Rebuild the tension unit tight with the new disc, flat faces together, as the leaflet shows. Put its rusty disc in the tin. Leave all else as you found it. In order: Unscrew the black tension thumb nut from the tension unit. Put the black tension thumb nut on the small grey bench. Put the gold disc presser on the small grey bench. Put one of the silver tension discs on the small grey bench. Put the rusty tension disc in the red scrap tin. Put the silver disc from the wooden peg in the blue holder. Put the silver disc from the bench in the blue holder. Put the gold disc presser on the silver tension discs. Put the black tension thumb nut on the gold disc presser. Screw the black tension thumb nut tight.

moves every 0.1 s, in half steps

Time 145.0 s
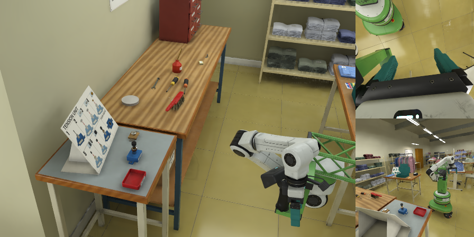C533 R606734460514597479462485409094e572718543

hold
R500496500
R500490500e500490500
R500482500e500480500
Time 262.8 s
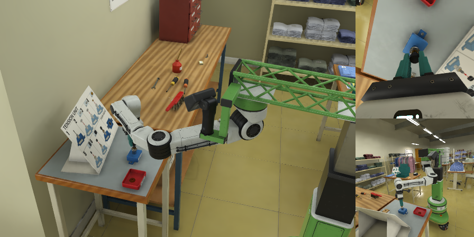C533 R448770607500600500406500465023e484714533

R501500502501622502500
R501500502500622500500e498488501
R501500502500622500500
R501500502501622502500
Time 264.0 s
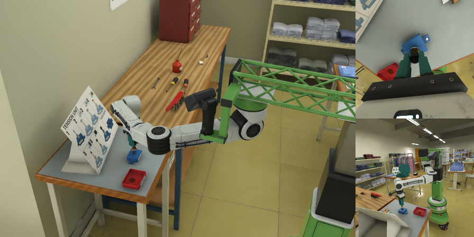C533 R448770607500600500564500577023e484708533

hold
R502500499500504500500
hold
hold
hold
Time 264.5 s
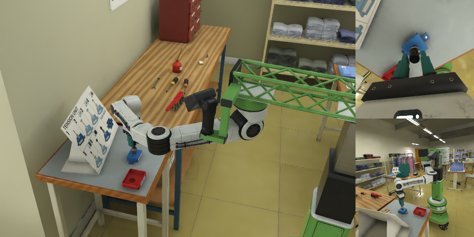C533 R449770607500600500568500574031e484709533

hold
hold
R500498500502450499500
R500498500502402499500e500502500
R500500500500380500500
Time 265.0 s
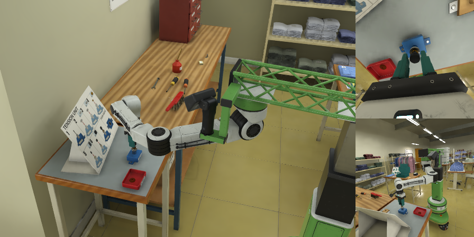C533 R448770607500600500539500592031e484709532

R500500500500378500500
R501500502500378500500e501508502
R500498500500378500500
R500498500500380500500e500502500
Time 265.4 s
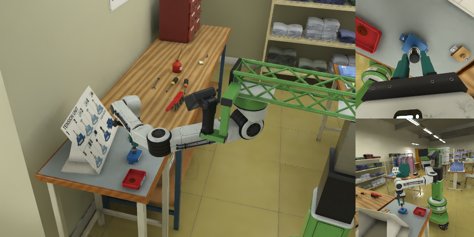C533 R448770607500600500443500582031e484711533

R502500499500380500500
R500498500500378500500e499504503
R500500500500378500500
R500500500500378500500e501508502
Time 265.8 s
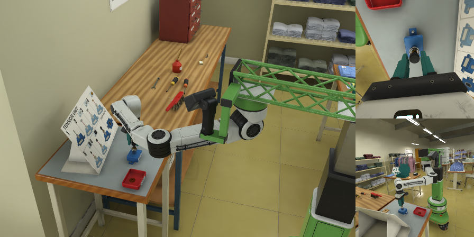C533 R448770607500600500400500507031e484712533

R503500501500378500500
R500498500500378500500e501508502
R500500500500378500500
R500500500500378500500e502510499
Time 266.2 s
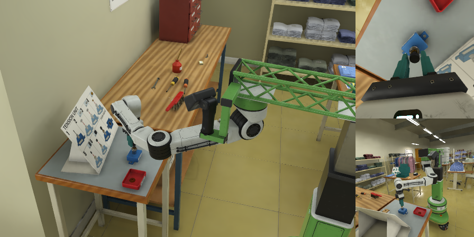C533 R448770607500600500432500426031e484714533

R502500499502380499500
R500498500500380500500e502508499
R500498500500378500500
R500500500500378500500e501508502
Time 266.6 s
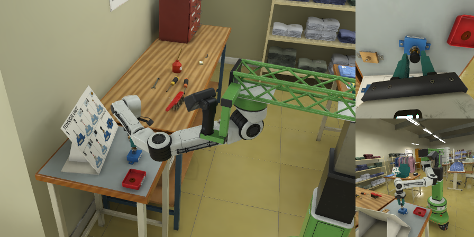C533 R448770607500600500503500400031e485717533

R500500500500378500500
R500500500500378500500
R503500501500378500500e503512501
R502498499500378500500
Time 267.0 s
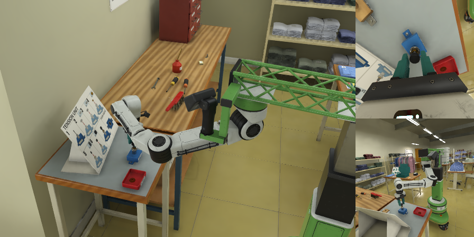C533 R449770607500600499586500450031e485719534

R500498500500388500482
R500500500500428500500
hold
hold
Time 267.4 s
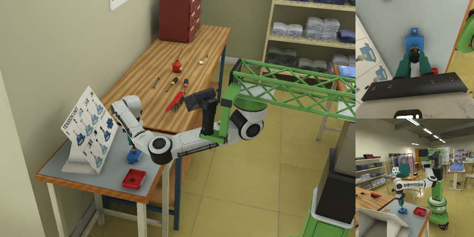C533 R448770607500600499600500490024e485722535

hold
hold
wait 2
R500500500500548500500e498488496
R500500500500598500500
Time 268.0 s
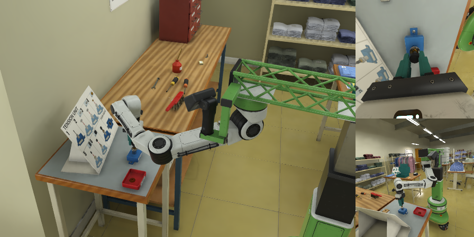C533 R448770607500600499599500486024e485721534

R500500500500620500500e497482495
R500500500500622500500
R500500500500622500500e498486496
R500500500500622500500
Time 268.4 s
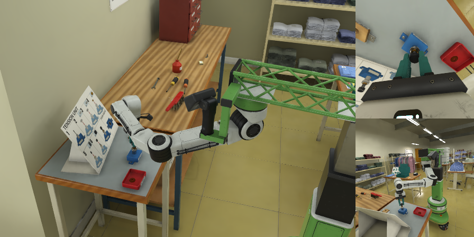C533 R448770607500600500544500410024e485718534

R500500500500622500500e498484496
R500500500500622500500
R500500500500620500500
R500500500500620500500e497486499
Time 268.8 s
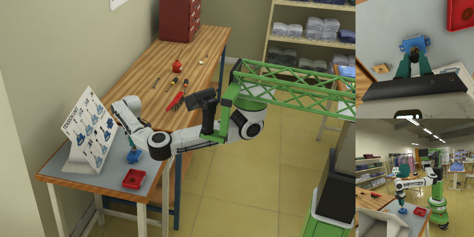C533 R448770607500600500458500409024e484715533

R500500500500622500500
R500500500500622500500
R500500500500622500500e498490501
R500500500500622500500
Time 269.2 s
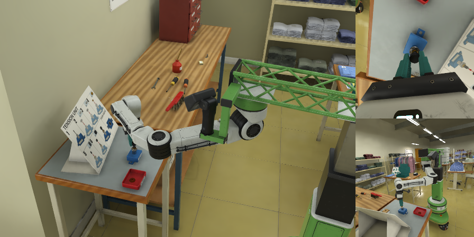C533 R448770607500600500403500476024e484713533

R500500500500622500500e498488501
R500500500500622500500
R500500500500622500500
R500500500500620500500e498490501
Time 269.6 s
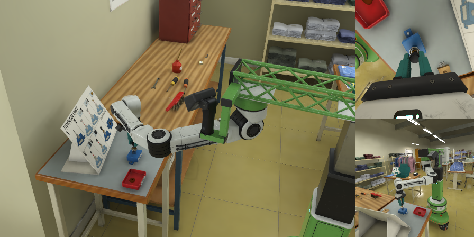C533 R448770607500600500421500561024e484712533

R500500500500620500500
R500500500500622500500
R500500500498622501500e499494503
R500500500498622501500
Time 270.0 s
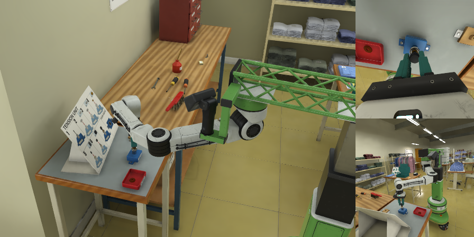C533 R448770607500600500497500600024e484710533

R500500500500622500500e498488501
R500500500500614500510
R500500500500572500507
R500500500500528500500
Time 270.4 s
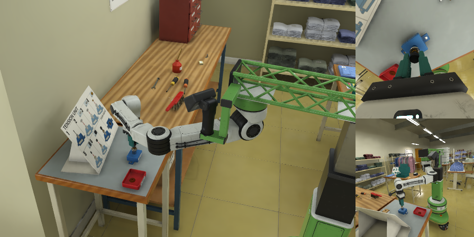C533 R448770607500600500566500575024e484709533

hold
hold
hold
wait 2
R500498500500450500500
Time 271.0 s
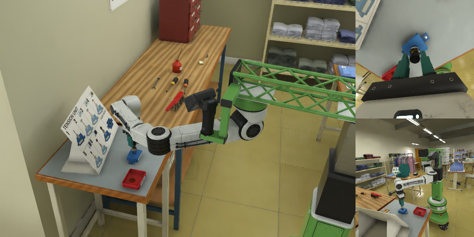C533 R448771607500600500568500573031e484709533

R500498500500402500500e500500500
R500500500500382500500
R500500500500380500500
R503500501500378500500e502508499
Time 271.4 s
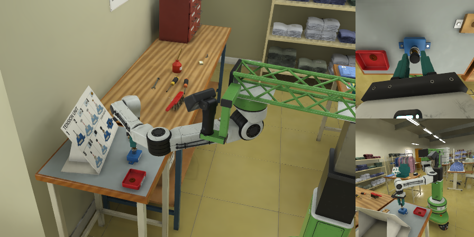C533 R448770607500600500507500600031e484710533

R502498499500380500500
R500498500500380500500e500502500
R500502500500380500500
R500500500500380500500e499504503
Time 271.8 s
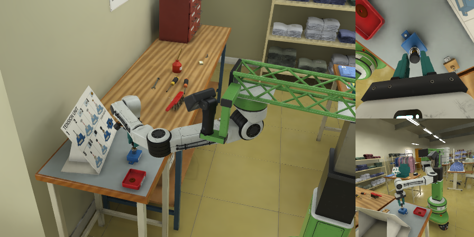C533 R448771607500600500420500560031e484711533

R500498500500380500500
R500498500500380500500
R500500500499380498500e501508502
R500500500499380498500
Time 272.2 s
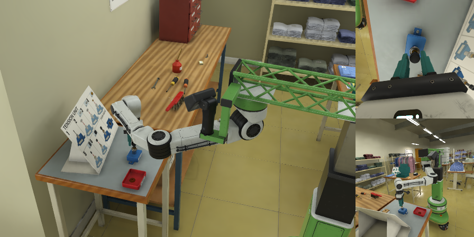C533 R449770607500600500401500488031e484713533

R500498500500378500500e501508502
R503500501500380500500
R502500499500380500500e501508502
R500500500500380500500
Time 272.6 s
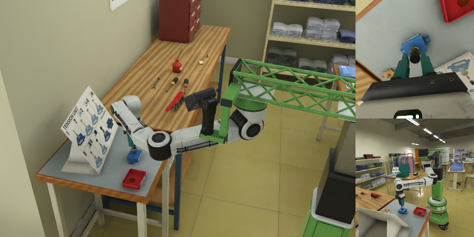C533 R449771607500600500457500410031e484715533

R500498500500380500500e501508502
R500500500500380500500
R500500500500380500500e501510502
R500500500500380500500
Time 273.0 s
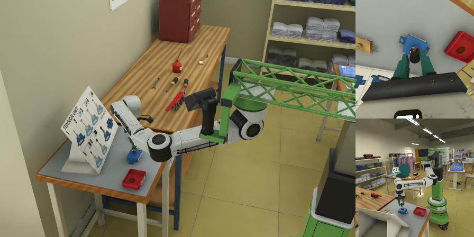C533 R448771607500600500542500409031e485718533

R500498500500388500482
R502498499500428500500
R502500499500472500500
R500500500
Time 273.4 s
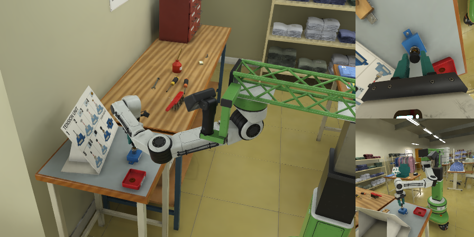C533 R448770607500600500583500444027e485720534

hold
hold
hold
hold
R500500500500548500500e497486499
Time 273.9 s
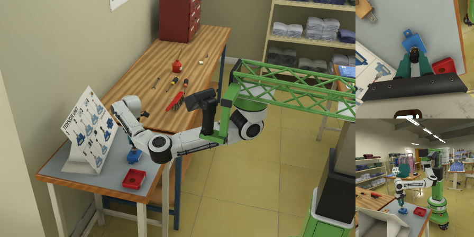C533 R448770607500600500581500441024e485720534

R500500500500594500500
R500500500500614500500
R500500500500616500500e497486499
R500500500500616500500
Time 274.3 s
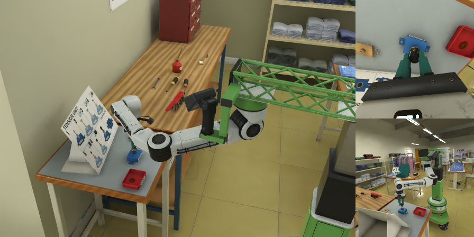C533 R448771607500600500522500402024e485717533

R500500500500616500500
R500500500500616500500e497484499
R500500500500616500500
R500500500500614500500
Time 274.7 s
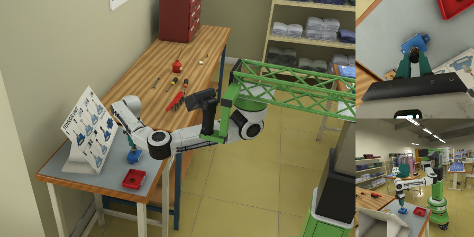C533 R448771607500600500433500426024e484714533

R500500500500614500500e499490498
R500498500500616500500
R500498500500616500500
R500498500500616500500e499488498
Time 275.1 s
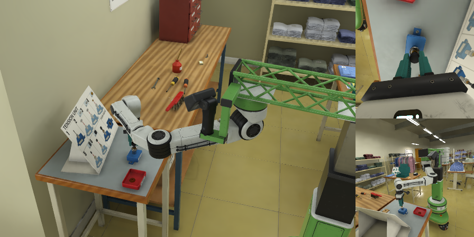C533 R448771607500600500400500501024e484713533

R500498500500616500500
R500498500500616500500
R500498500500616500500e498490501
R500498500500616500500
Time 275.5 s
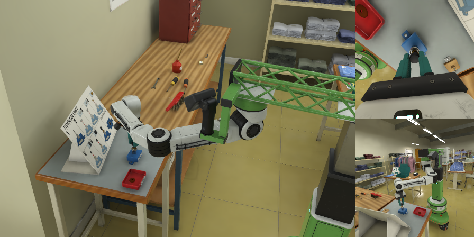C533 R448771607500600500435500576024e484711533

R500498500500616500500
R500500500500616500500e500494500
R500500500500614500500
R500500500500600500500
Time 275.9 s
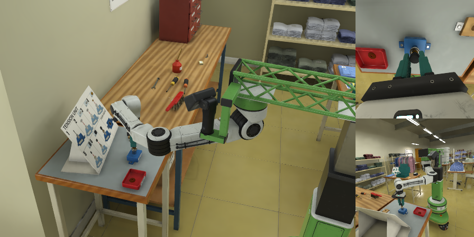C533 R448771607500600500511500599025e484710533

R500498500500580500500e498492501
R502498499500546500500
hold
hold
